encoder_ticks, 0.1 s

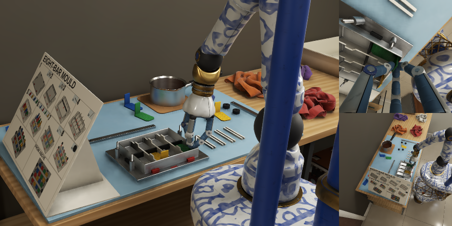R joints -34 4 -36 142 19 37 163, 330 34 70, 0 16 -99, -100 0 0, 0, tips 0 -10 146, 6 4 145, -4 4 146. Torso joints 446. Base. Camera -595 789 701, 74 -53 -41, -57 -82 4
1660,2090,1636,3659,2264,2475,3897,0,0,-10,146,6,4,145,-4,4,146,446,0,0,2048

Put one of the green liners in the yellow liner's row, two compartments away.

1654,2087,1639,3666,2255,2460,3911,34,0,17,127,-26,-15,116,25,-14,116,446,0,0,2048
